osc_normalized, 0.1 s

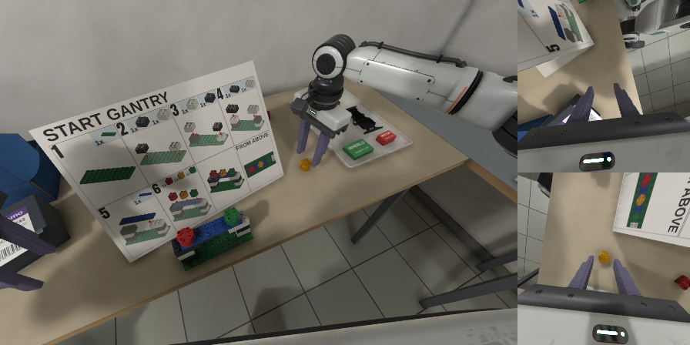R 538 -184 853, 0 0 -100, 86 50 0, 48. L 290 360 898, 0 0 -100, -99 -11 0, 48. Base. Head -6 52. Camera 145 -8 1292, 62 -6 -78, -10 -100 0

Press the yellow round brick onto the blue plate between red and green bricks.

[0.001, 0.004, -0.045, 0.000, 0.000, -0.007, 0.25, 0.000, 0.000, 0.000, 0.000, 0.000, 0.000, 0.25, 0.000, 0.000, 0.000, 0.000, 0.000]
